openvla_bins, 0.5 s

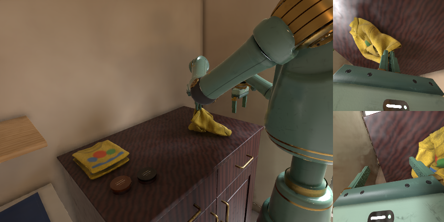R 422 -18 1102, 6 94 35, -72 28 -63, 110. L 161 -19 962, 6 90 43, -100 9 -4, 5. Base. Camera 487, -6 -94 -35

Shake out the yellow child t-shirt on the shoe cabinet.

128 128 128 128 128 128 255 132 70 120 192 127 132 14 128 128 128
